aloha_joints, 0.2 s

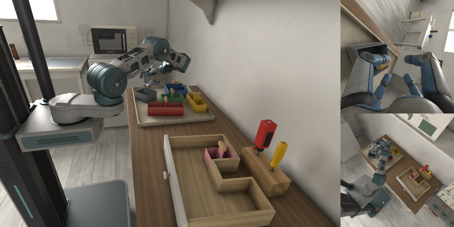R joints 15 -47 63 63 -73 32 2, 436 428 152, -52 63 -57, 29 76 58, 58, tips 0 -38 158, 38 0 157, 0 39 158, -38 0 158. Torso joints 570. Base. Camera 267 -742 562, 25 84 -49, 97 -26 5
[0.265, -0.829, 1.098, 1.098, -1.269, 0.551, 0.034, 0.36, 0.000, -0.038, 0.158, 0.038, 0.000, 0.157, 0.000, 0.039, 0.158, -0.038, 0.000, 0.158, 0.570, 0.000, 0.000, 0.000]

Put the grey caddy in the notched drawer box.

[0.270, -0.834, 1.138, 1.098, -1.246, 0.539, -0.010, 0.30, 0.000, -0.033, 0.157, 0.032, 0.000, 0.157, 0.000, 0.034, 0.158, -0.033, 0.000, 0.157, 0.570, 0.000, 0.000, 0.000]
